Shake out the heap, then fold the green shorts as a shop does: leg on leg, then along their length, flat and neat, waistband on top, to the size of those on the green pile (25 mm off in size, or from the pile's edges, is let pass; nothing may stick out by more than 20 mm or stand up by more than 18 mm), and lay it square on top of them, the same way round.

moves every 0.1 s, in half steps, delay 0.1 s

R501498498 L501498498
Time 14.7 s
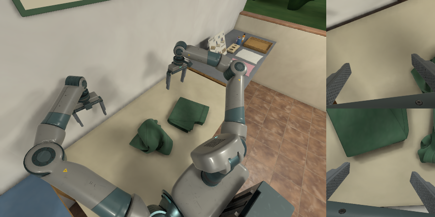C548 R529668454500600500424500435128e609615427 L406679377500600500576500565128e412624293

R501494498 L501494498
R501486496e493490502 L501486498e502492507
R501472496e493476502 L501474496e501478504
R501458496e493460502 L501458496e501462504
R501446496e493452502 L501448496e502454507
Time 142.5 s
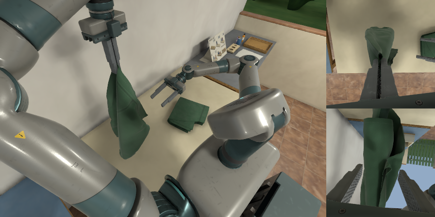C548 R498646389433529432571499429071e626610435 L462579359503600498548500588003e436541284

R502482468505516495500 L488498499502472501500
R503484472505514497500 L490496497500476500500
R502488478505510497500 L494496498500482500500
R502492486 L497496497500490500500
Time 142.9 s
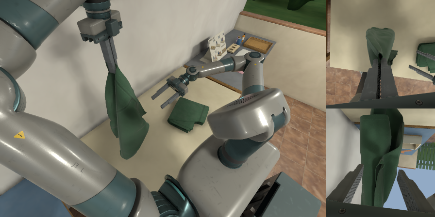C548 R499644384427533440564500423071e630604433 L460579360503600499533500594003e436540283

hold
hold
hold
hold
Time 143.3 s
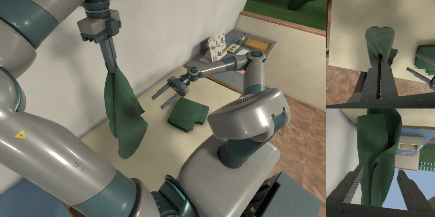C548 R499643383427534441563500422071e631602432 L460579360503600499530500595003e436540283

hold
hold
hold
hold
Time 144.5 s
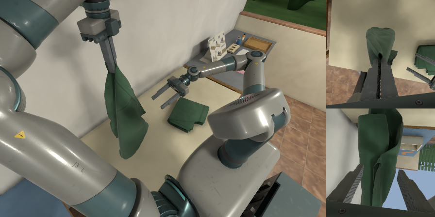C548 R499643383427534441563500422071e631602432 L460579360503600499530500595003e436540283

hold
hold
hold
hold
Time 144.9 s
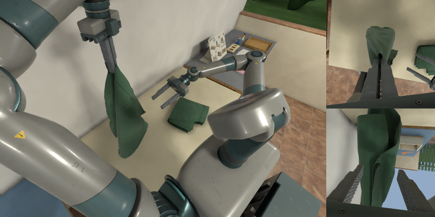C548 R499643383427534441563500422071e631602432 L460579360503600499530500595003e436540283

hold
hold
hold
hold
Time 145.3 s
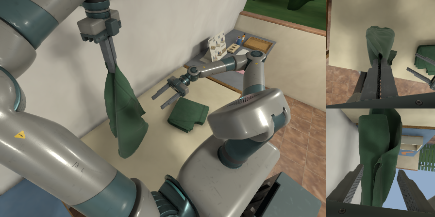C548 R499643383427534441563500422071e631602432 L460579360503600499530500595003e436540283

hold
hold
hold
R489498489501500498493
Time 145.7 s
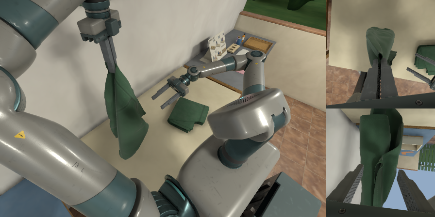C548 R499643383427534441563500422071e631602432 L460579360503600499530500595003e436540283

R474500481503498497483
R460500473505498495500
R451500466505496495491
R448500463506496493500
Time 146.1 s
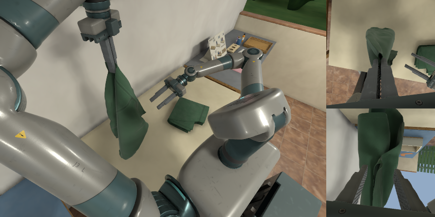C548 R494643380428536441563500423046e625599434 L460579360503600499530500595003e436540283

R451502460506496493500
R453504460
R456510457
R456518457
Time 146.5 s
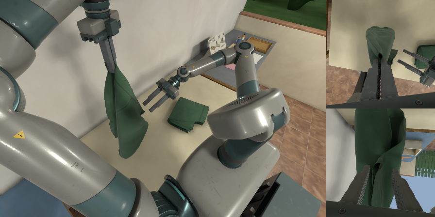C548 R485644374431541440565500424045e612593435 L459579360503600499530500595003e436540283

R457524459
R463524467
R472522474
R486512484
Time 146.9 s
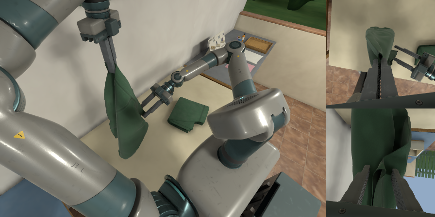C548 R477648367431541440565500424045e600592436 L459579360503600499530500595003e436540283

R494504490
hold
hold
hold
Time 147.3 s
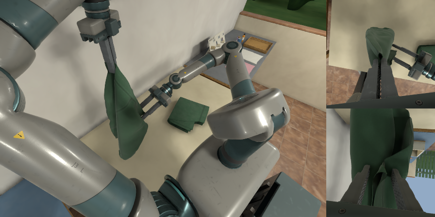C548 R476650366431540440565500424045e597593437 L460579360503600499530500595003e436540283

hold
hold
hold
hold
hold
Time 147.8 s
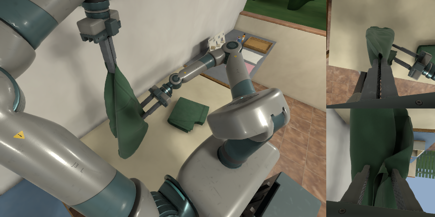C548 R476650366431540440565500424045e597593437 L460579360503600499530500595003e436540283

hold
hold
hold
hold
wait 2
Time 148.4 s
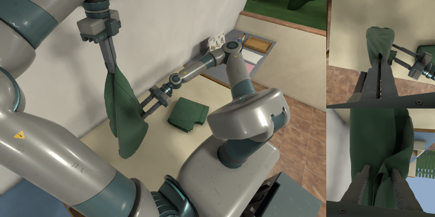C548 R476650366431540440565500424045e597593437 L460579360503600499530500595003e436540283

hold
hold
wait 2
R501498498500500500490
R501498498500500500490
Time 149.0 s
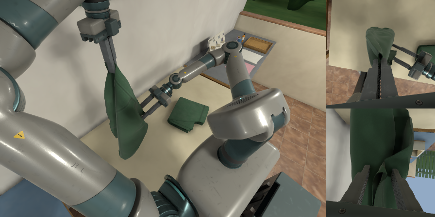C548 R476650366431540440565500424045e597593437 L460579360503600499530500595003e436540283

R501498496500500500484
hold
hold
R501498498500500500480
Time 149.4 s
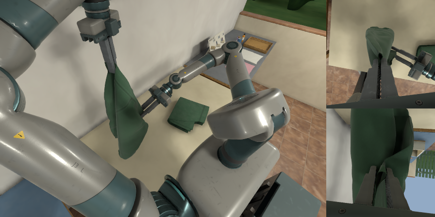C548 R476650366431540440565500424019e597593437 L460579360503600499530500595003e436540283

hold
hold
hold
hold
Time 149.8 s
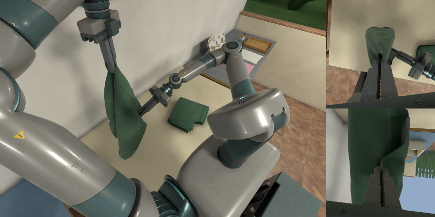C548 R476650366431540440565500424003e597593437 L460579360503600499530500595003e436540283

hold
hold
hold
hold
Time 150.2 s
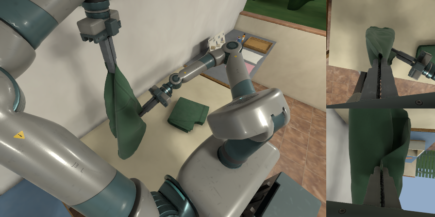C548 R476650366431540440565500424003e597593437 L460579360503600499530500595003e436540283

hold
hold
R505492503505500495500 L496500493500490500500
R510482511511498489500 L488502484501482498500
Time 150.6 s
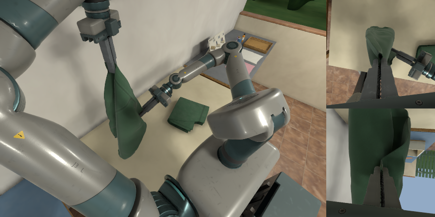C548 R476650366431540440565500424003e597593437 L460579360503600499530500595003e436540283

R516470519517496482500 L480506476499472498500
R519462524523494477500 L475510469499466496500e486502467
R519456528524496473500 L474512466499462496500
R520454532526496472500 L474514466501460496500
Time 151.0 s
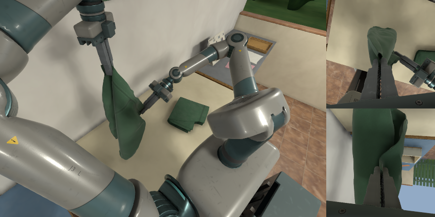C548 R478646369436551443567500425003e596578432 L457580357505600499516500599003e435540279

R522450533526496472500 L474516466501460498500
R524448535526494472500 L474520466499462498500
R525444538526494472500e487414439 L474522464499464498500
R528444541526494472500e489436449 L477526463501466498500
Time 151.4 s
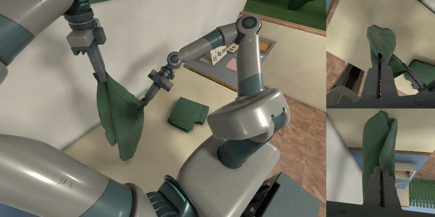C548 R481638375445567450568501427003e595557421 L452583352506600501495500600003e432540271

R528440541529494470500e489456464 L477528463501466498500
R528438541529492470500e486470475 L479532461501466498500
R528434543528492472500e480474476 L479532461501466498500
R526434542528492472500e471468467 L481532462501466498500
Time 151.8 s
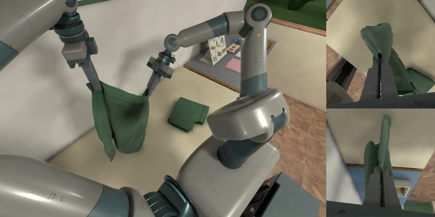C548 R487627383462585462571500430003e594547413 L447589345507600502471500596003e428543262

R523430539530494473500e465470470 L481532464501470498500
R519426536530494473500e457468466 L483532464501474498500
R518424534530492473500 L482532466500476500500
R514424533528492474500 L484530469500478500500
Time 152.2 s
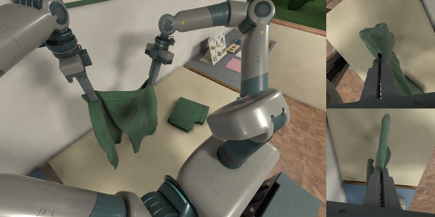C548 R491615391478595477574500433003e590541407 L443596339508600504453500588003e425545254

R512432526525494478500 L486524474500480500500
R509448519519496484500e462480471 L493518480500486500500
R508470510513496491500e476494489 L497510487
R507486506
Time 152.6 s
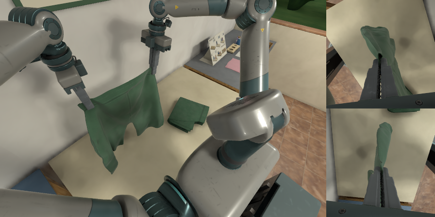C548 R492603396493599491577500436003e583535399 L440601334508600505443500582003e424548248

hold
R506498502500500500500 L504496501
L502496499500498500500
hold
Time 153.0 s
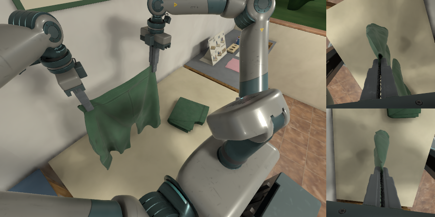C548 R493602397494600494577500436003e582535399 L440602334507600505442500581003e423548247

hold
hold
R502496499 L504496499
R502486501e493492502 L504486499e503484505
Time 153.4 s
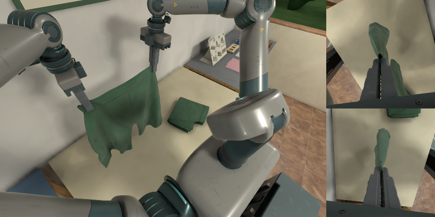C548 R493602397495600494577500436003e582535399 L440601333508600505441500581003e423548247

R502470499e495476503 L504470499e503468505
R504450499e495460503 L502450499e503454505
R505438497e496452501 L504438499e502448507
R504438499e494450500 L504436499e502448507
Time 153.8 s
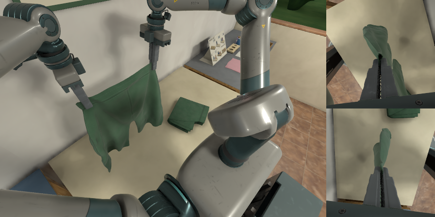C548 R493597397495600494577500436003e582531399 L440597334508600505441500581003e424543247

R502444499e494452500 L504442499e500448506
R502450501e493454502 L502448499e498452506
R502458501e495456505 L502460499e497454503
R504474501e496468507 L502476499e495468503
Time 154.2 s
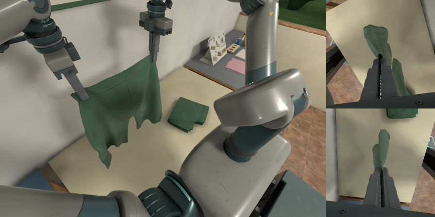C548 R493587397494600494577500436003e582522398 L440587334507600505441500581003e424534247

R504488499
hold
L502496499
hold
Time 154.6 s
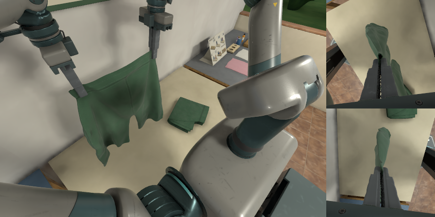C548 R493584397495600494577500436003e582517399 L440584334507600505441500581003e424530247

hold
hold
R518574486 L516574486
R531640475 L530640475
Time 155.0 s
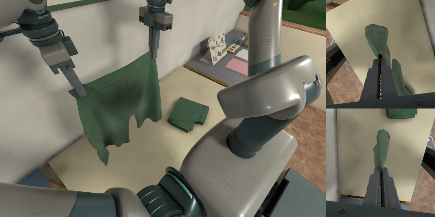C548 R493584397495600494577500436003e582517399 L440584334508600505441500581003e424530247

R529634477 L528634474e468544487
R513558491 L513556489
R483446516 L483446516
R459362537 L459362537
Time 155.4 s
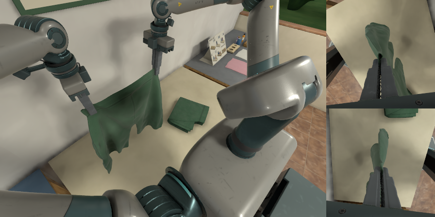C548 R496603394495600494577500436003e584521403 L443603331507600505441500581003e419536244

R457348538 L456350540e532456544
R473404524 L473404524
R502506501 L502506501
R531612477e519516524 L530612475
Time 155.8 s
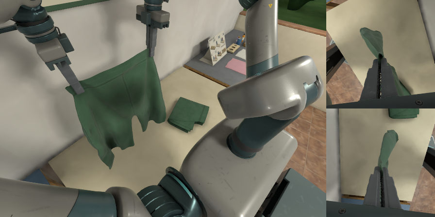C548 R490583399494600493577500436003e578518399 L437583336508600505441501581003e424530250

R552686460e527528538 L549686457
R550670462 L548670459
R532600473 L532600473
R502486501 L502486501
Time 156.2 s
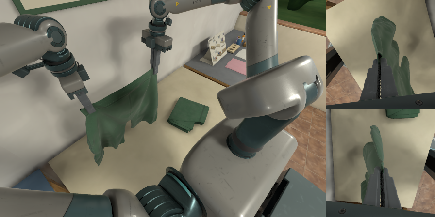C548 R495607395495600494577500436003e582522404 L442607332507600505441500581003e418537246

R475382524 L473380524500500500500e524464517
R456310540 L456308540e545440535
R462330533 L464328534e542444538
R481400518 L483400518
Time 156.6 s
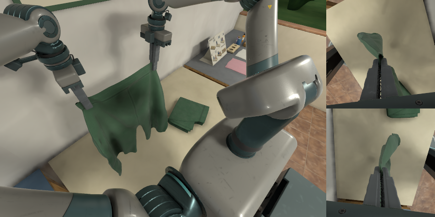C548 R492594397494600493577500436003e581520402 L439594334508600505441500581003e421533247

R505512495 L505512495
R531616475 L530616475e472536480
R550686460 L548686459e458558472
R548666461 L548666461e463552478
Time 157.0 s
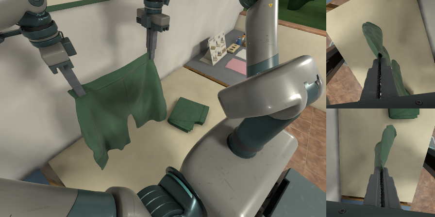C548 R491590398495600494577500436003e580519401 L438590335507600505441500581003e422532248

R531596475 L532596473e476532489
R505502497 L505502497e496504501
R483428516 L483428516e511482511
R478410521 L478412521e516476517
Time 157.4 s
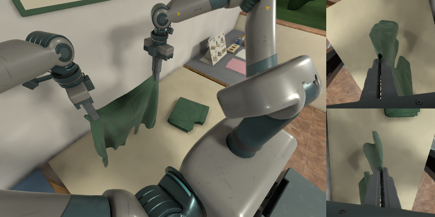C548 R496610394494600494577500436003e583522405 L443610331507600505441500581003e418538245

R486440515 L486438513
R497478505
hold
hold
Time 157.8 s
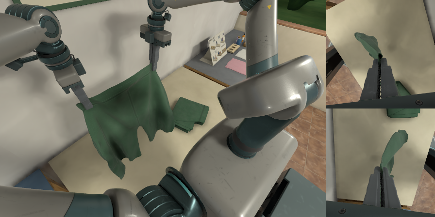C548 R493599397494600494577500436003e581521403 L440599333507600505441500581003e420535246

hold
L504498499
hold
hold
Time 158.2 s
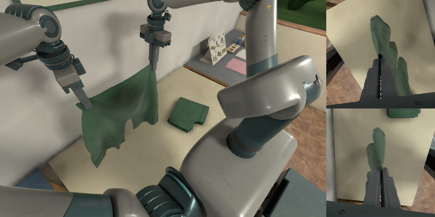C548 R493599397495600494577500436003e581521403 L440599334507600505441500581003e420535247

hold
hold
hold
hold
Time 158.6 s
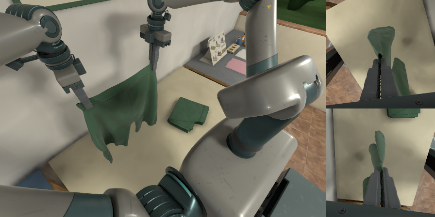C548 R493599397494600494577500436003e581521403 L440599334507600505441500581003e420535247

hold
hold
hold
hold
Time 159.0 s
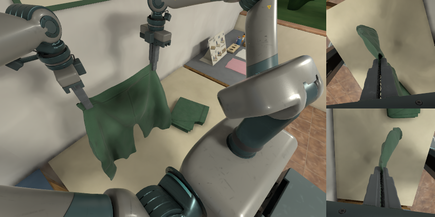C548 R493599397495600494577500436003e581521403 L440599334507600505441500581003e420535247

hold
hold
hold
hold
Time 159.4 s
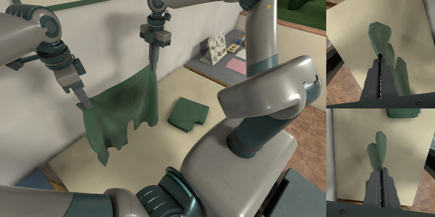C548 R493599397495600494577500436003e581521403 L440599334507600505441500581003e420535247

hold
hold
hold
hold
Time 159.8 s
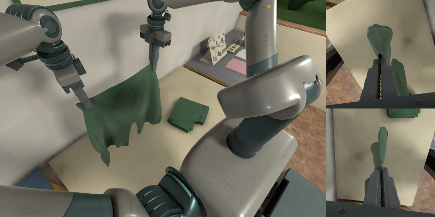C548 R493599397495600494577500436003e581521403 L440599334507600505441500581003e420535247

hold
hold
hold
hold
